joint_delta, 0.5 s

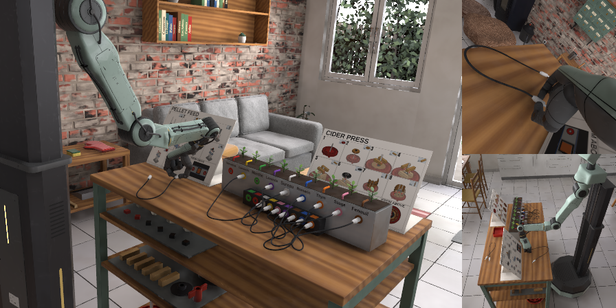R joints 10 22 69 36 -102 -107, 561 30 873, 1 1 -100, -20 98 1, 0, tips 23 42 128, 25 68 129, 8 54 76, -13 51 68. Torso joints 784. Base. Camera -738 -1023 1468, 82 50 -28, 54 -84 5

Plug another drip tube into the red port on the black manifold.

R503510445489529474501t503516494i504483487m500500500r500499500 B500500500
